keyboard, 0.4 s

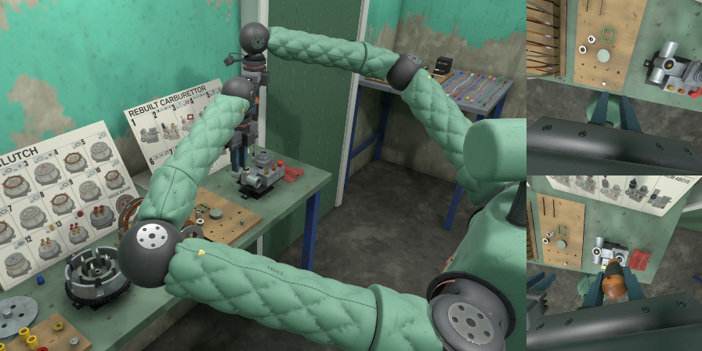R -19 507 1241, 0 100 0, 23 0 97, 32. L -55 599 1044, 0 100 0, 62 0 79, 21. Base. Camera 1626, 1 52 86, 100 -2 0

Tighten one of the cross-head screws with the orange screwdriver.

R> f7 e30 x32
